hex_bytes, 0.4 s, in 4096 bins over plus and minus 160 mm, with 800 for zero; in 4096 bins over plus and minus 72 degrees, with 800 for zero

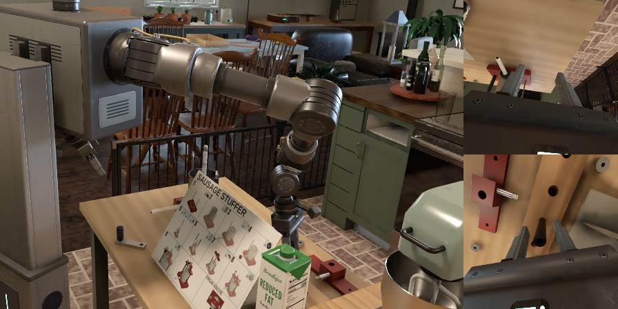R 216 731 1189, 19 98 -10, -46 0 -89, 44. L -401 678 1556, 45 87 21, -43 0 90, 56. Base. Camera 852, 2 36 93, 100 -7 0

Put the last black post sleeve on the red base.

7F68048027FE800805F7C8008008008008008007EC800800800
